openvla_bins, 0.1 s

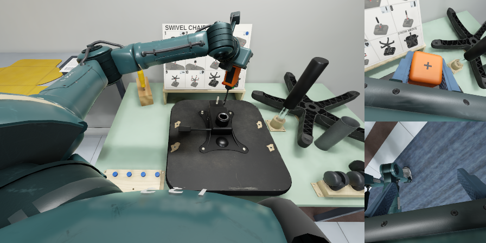R 484 297 184, -1 68 74, 85 39 -35, 110. L 195 -209 537, 51 -9 85, 78 47 -42, 42. Base. Head 32 48. Camera 586, 0 -67 -74

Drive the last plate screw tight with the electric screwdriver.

128 128 128 128 128 128 255 110 128 129 128 123 122 74 128 128 128 128 128
